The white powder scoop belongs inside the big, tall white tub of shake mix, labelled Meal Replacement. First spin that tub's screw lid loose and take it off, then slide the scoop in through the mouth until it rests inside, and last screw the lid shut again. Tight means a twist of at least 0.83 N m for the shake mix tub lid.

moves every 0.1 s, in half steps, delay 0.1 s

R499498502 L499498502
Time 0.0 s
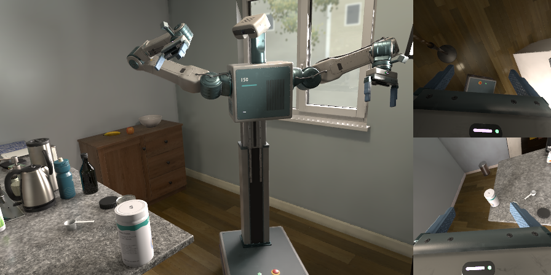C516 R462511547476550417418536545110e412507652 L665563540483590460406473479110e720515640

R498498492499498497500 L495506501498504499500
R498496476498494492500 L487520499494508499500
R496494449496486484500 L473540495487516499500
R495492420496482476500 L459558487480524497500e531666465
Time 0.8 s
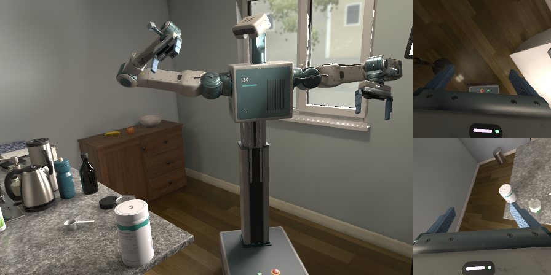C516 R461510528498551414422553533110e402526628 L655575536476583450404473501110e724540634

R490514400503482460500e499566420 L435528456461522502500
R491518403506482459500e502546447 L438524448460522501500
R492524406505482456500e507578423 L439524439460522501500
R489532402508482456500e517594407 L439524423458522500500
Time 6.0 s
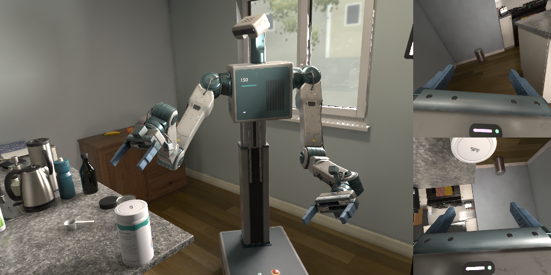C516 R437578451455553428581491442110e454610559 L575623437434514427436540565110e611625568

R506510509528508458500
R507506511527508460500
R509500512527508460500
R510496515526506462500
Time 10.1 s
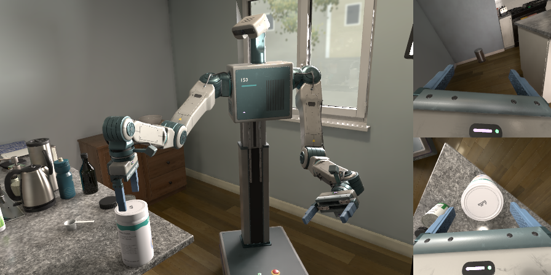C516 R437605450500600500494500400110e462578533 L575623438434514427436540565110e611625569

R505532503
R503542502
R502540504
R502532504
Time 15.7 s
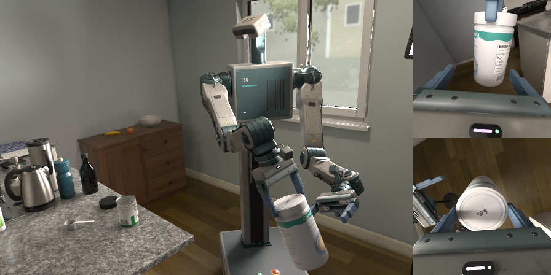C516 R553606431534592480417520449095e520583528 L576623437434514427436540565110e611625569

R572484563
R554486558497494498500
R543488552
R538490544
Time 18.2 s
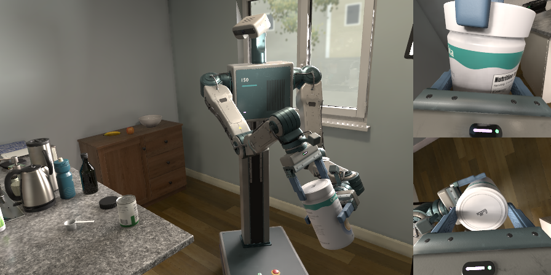C516 R573604447537591479418520446095e535594538 L576623438433514427436540566094e611625569

hold
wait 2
R498494503491480504500 L498496503500502500500
R498494503482454510500 L498496503503506499500
R498494503468422518500 L497496505504510498500
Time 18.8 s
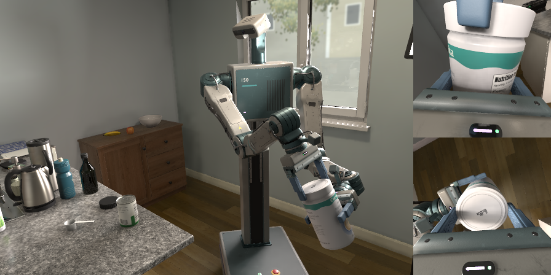C516 R573604447537591479421519442095e535594538 L576623438433514427436540566094e611625569

R500492504459398522500 L499496506505512496500
R500494504454384526500 L499498506505514496500
R500494504451378526500 L499498506507514497500
R498492503450378528500 L497498505507514497500
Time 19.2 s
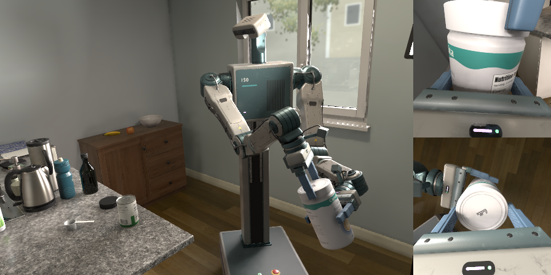C516 R573604447537591480464494407095e535594538 L575623438429517432442540571094e613624566

R498492503450378528500 L497498505507514497500
R498492503450378528500 L497498505507514497500
R498492503448376527500 L499498506507514497500
R498492503448376527500 L499498506507514497500
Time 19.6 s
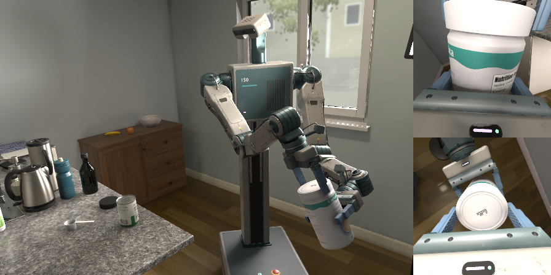C516 R573603447536591480534467412095e535594537 L575623439423520439449538577094e615621563

R498492503448376527500 L499498506507514497500
R498492503449378525500 L499498506507514497500
R498492503449376525500 L499498506507514497500
R498492503449376525500 L499500506507514497500
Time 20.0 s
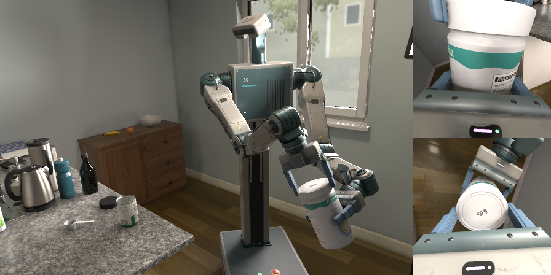C516 R573603447536591480585459467095e535594538 L575623439419524446456537582094e617618560

R498490503448376527500 L499498506507514497500
R498490503448376527500 L499498506505514499500
R497490505450376528500 L499498506505514499500
R497490505451378526500 L499498506505514499500
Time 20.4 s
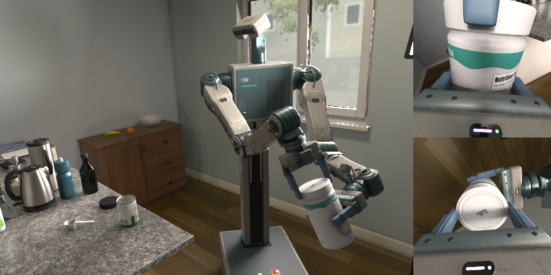C516 R573603447536591480588475541095e535594538 L574623439416527454464535587094e618615556

R497490505451378526500 L498500508507516497500
R497490505451376526500 L499500506507516497500
R497490505451376526500 L499500506507514497500
R498490503451376526500 L499500506507514497500
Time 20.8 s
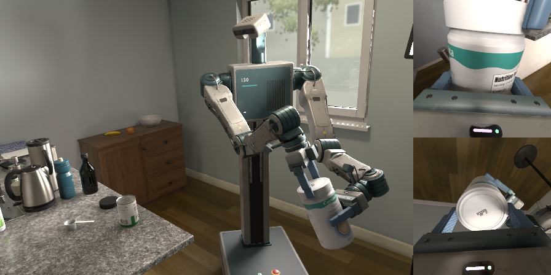C516 R572603447536591479541505591095e535594538 L574624440412530463472532591094e620611552

R499490506451376526500 L499500506507514497500
R499490506451376526500 L499500506505514496500
R499490506451374526500 L500500507505514496500
R499490506451374526500 L500502507505514496500
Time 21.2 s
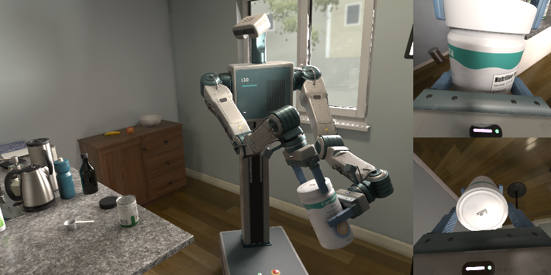C516 R572603447536591479471532590095e535594538 L574624441410533471480529594094e621606548

R499490506451376526500 L500502507507514497500
R497488505451376526500 L499502506505514496500
R497488505451378526500 L500500507505514496500
R497488505458390523500 L500500507505512496500
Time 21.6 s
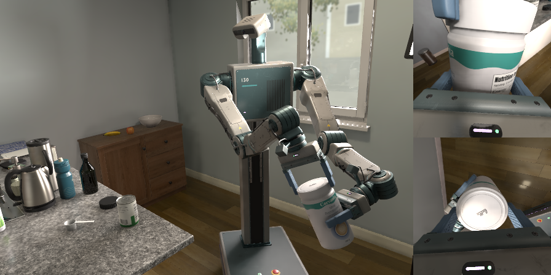C516 R572603447536591479417542538095e535594538 L574624441409535479489527596094e621600544

R499488506465410519500 L500500507504510498500
R499490506478442513500 L501500505504506498500
hold
R500498504
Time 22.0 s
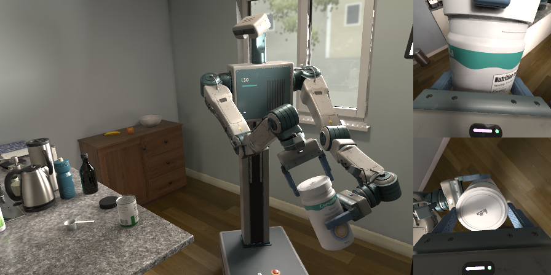C516 R572601447537591479407535487095e535594537 L574625441408537485494524597094e622594541

hold
hold
R498494503
R493482508
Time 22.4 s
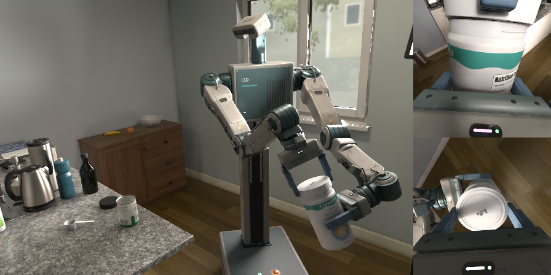C516 R572602447537591479407534485095e535594537 L574625441408537486495524597094e622593540

R482468510
R457462516498506499500
R429468517498512499500
R395496518498524499500 L499494506
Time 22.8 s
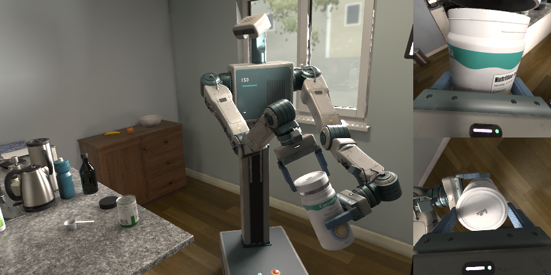C516 R568597448537591478407534486095e534594537 L574625441408537486495524597094e622593540

R369524516501532498500
R352546516503536499500
R346552514506538501500
R345554516508540502500
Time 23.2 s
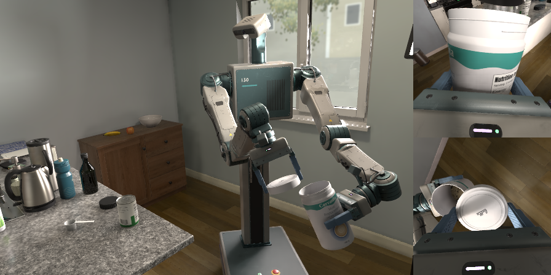C516 R548601451533590473406535502095e523602539 L574625441408537486495524597094e622593540

R347554517508540502500
R346554519508540502500
R346554519510540503500
R346554519511542505500
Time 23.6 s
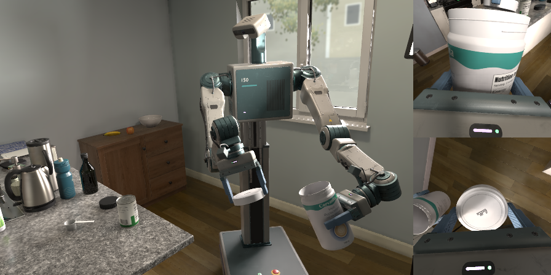C516 R522611453525592470409533525095e506611543 L574625441408537486495524597094e622593540

R346554519513542506500
R348554520516542505500
R348554520517542506500
R347552521517542506500
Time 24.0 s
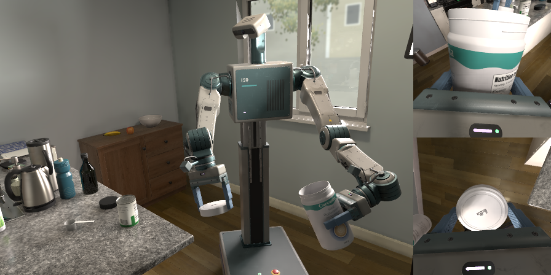C516 R497620455516595473417528549095e488615548 L574625441408537486495524597094e622593540

R347552521517544506500
R346552523519544507500
R348554522520544505500
R348552522522542506500
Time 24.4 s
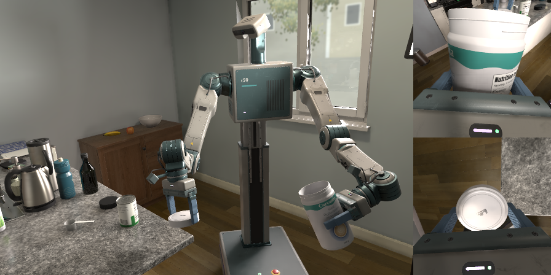C516 R471630458508598480431519570095e472614552 L574625441408537486495524597094e622593540

R350552523523542505500
R354550524525542506500
R364552523526540504500
R401560520518528504500
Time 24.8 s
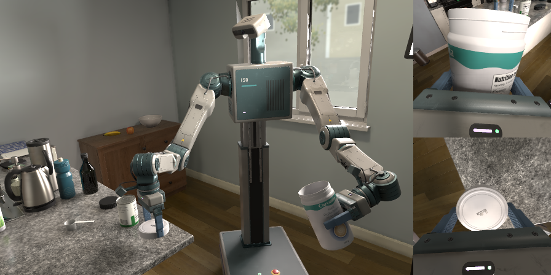C516 R447639462502600493450507586095e461608553 L573625441408538486495524597094e622593540

R443566512511516502500
R479562508503506502500
R497548505
R502526504
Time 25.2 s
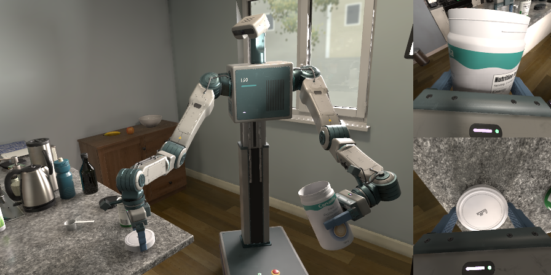C516 R436650463501600500459501591095e458605551 L573625441408538486495524597094e622593540

hold
hold
hold
hold
R502498504502500501515
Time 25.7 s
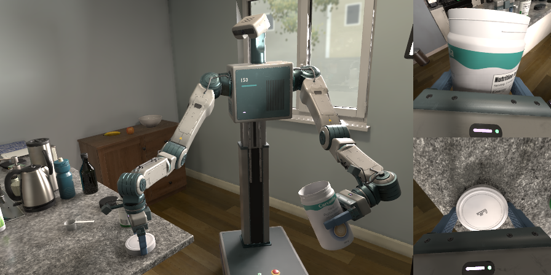C516 R436653463500600500459501591095e458606552 L573625441408538486495524597094e622593540

hold
hold
hold
hold
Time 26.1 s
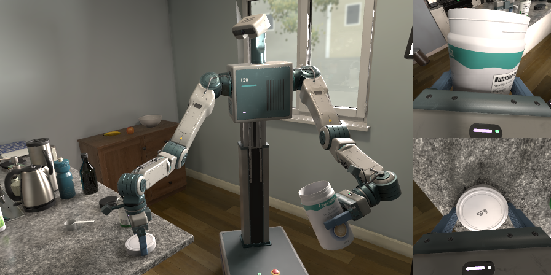C516 R436653463500600500459500591098e459606551 L574625441408537486495524597094e622593540

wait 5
R503494502
hold
hold
R501480503
R498464503
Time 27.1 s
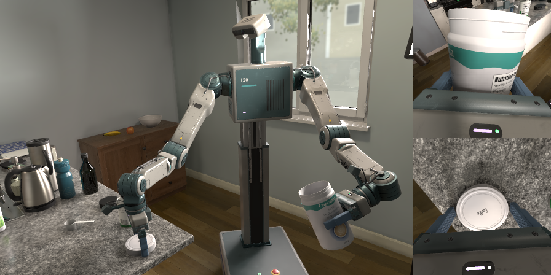C516 R437653463500600500459500591110e459605551 L574625441408538486495524597094e622593540

R486442501499502502500
R467432501498506503500
R428438503499516506500
R391454511498524511500
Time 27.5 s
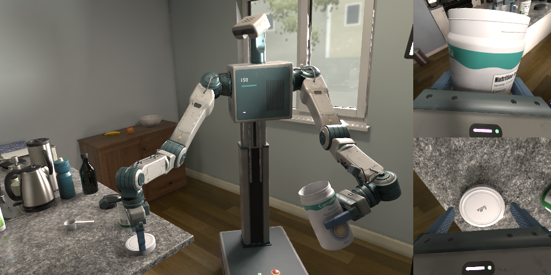C516 R435646463499600500460500592110e457603551 L574625441408537486495524597094e622593540

R364468523497530512500
R357474539497532517500
R362474561496532518500
R372472579496532518500
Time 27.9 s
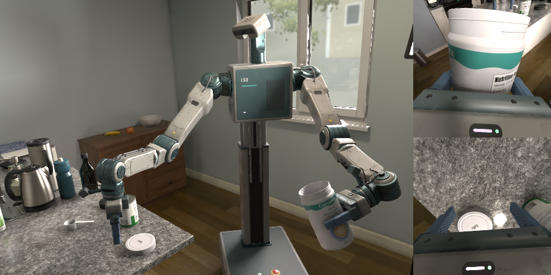C516 R415640465493600500474499597110e449597551 L573625441408538486495524597094e622593540

R387470597496530518500
R402472611496528518500
R421474614496524518500
R439478608497518517500
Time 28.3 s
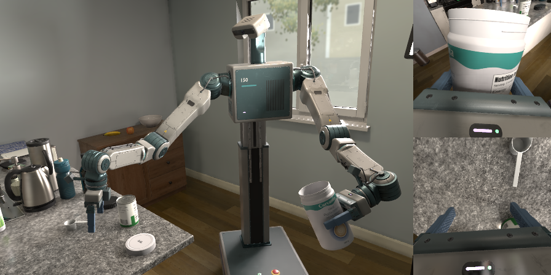C516 R395637479483598499491499600110e436598564 L574625441408537486495524597094e622593540

R463482588500512512500
R478486566500508507500
R492490540
hold
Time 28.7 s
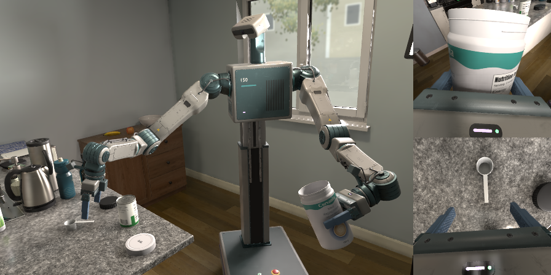C516 R386634494475597500500500600110e424597581 L573624442408538486495524597094e622593540

R502496508500502500500 L502496504
hold
hold
hold
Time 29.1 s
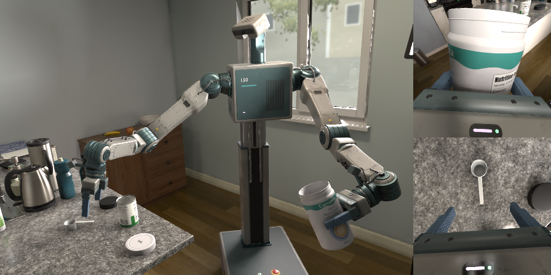C516 R386634497474597500502500600110e423597583 L574625441408537486495524597094e622593540

R500506504500500500460
R496520502500500500460
R495540501499500502460
R493556500499502502460
R492560502500502500460
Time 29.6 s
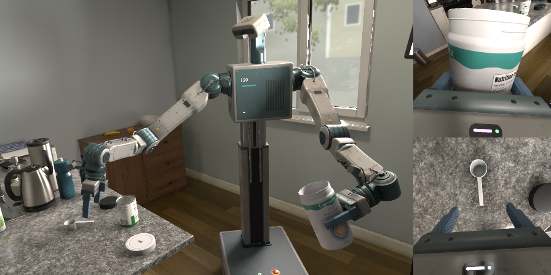C516 R385637497474597501502500600084e423598583 L574625442408537486495524597094e622593540

R492558502500502500462
R493546503
R495534504
R498520503
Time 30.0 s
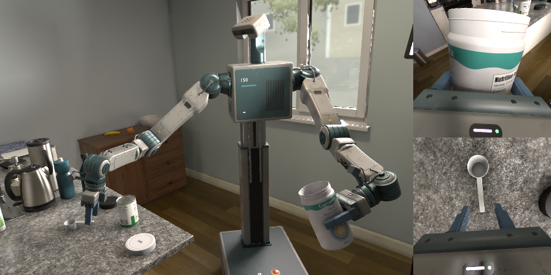C516 R384647496474597501503500600040e426601582 L574625441408538486495524597094e622593540

hold
hold
hold
hold
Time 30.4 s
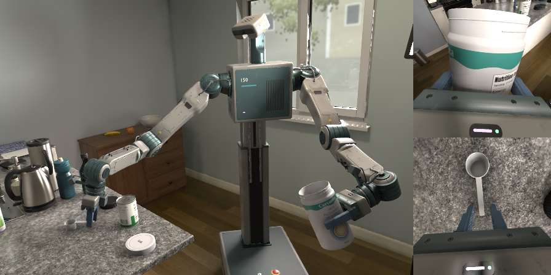C516 R383650496474597501503500600032e427602582 L574625441408538486495524597094e622593540

hold
hold
R502496504500500500476
hold
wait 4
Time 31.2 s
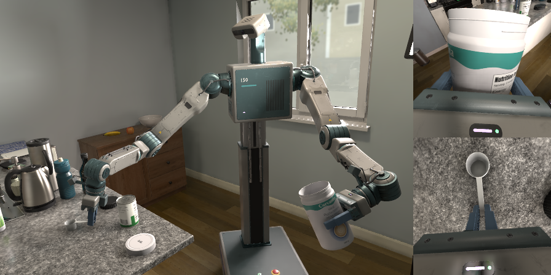C516 R383650496474597501503500600009e427602582 L574625441408537486495524597094e622593540

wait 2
R501478503
R503460502
R513436489497500498500
R531426477495500492500
R563426450490500485500
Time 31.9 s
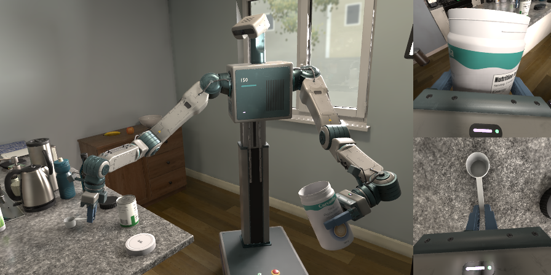C516 R384646496474597501503500600009e426600582 L574625441408538486495524597094e622593540

R593434428488500477500
R616444414484500472500
R627446411484500469500
R634446415485500467500
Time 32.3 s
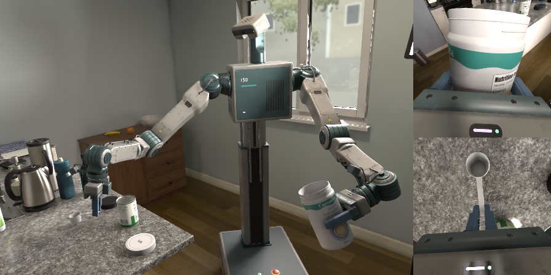C516 R396635486485599495503506600009e429599574 L574625442408538486495524597094e622593540

R635444421485500467500
R636442426486500466500
R639442430486500466500
R641440434488498467500
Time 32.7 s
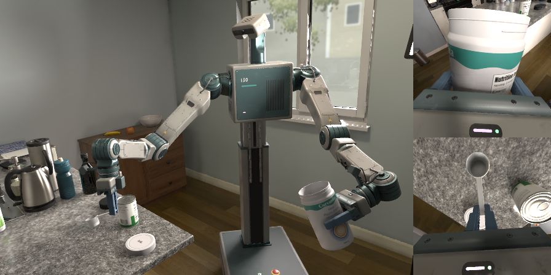C516 R418627472503599486505513599009e438599563 L574625441408538486495524597094e622593540

R643440437488498467500
R645440443489496465500
R647440447489496465500 L501494505
R648440452489496465500
